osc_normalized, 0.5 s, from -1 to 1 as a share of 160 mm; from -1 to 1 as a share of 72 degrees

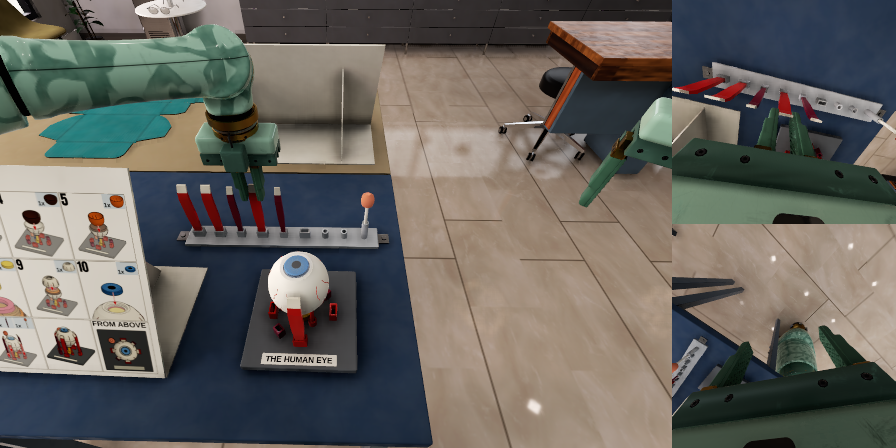R 455 -352 220, 1 -1 -100, -56 -83 0, 93. L 582 158 125, -1 0 -100, 2 -100 0, 16. Base. Camera 180 2 490, 67 2 -74, 3 -100 0

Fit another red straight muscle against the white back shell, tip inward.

[0.000, 0.000, 0.000, 0.000, 0.000, 0.000, -0.69, 0.213, -0.281, 0.285, 0.005, 0.003, 0.099, 0.81, 0.000, 0.000, 0.000]
